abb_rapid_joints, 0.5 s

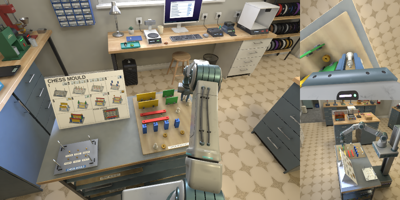R joints 19 61 2 65 -3 53 4, 684 -202 30, 0 0 -100, -34 -94 0, 24. Torso joints 593. Base. Camera 5 138 747, 70 -10 -71, -15 -99 0
MoveAbsJ [19.2,61.4,2.3,65.2,-2.6,53.3,3.6], vmax, fine, tool0;
g_MoveTo 23.6;
Set_torso [593.3];
Set_base [0.0,0.0,0.0];

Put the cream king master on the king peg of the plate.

MoveAbsJ [17.8,49.5,4.7,73.5,-4.3,56.8,3.3], vmax, fine, tool0;
g_MoveTo 0.0;
Set_torso [592.1];
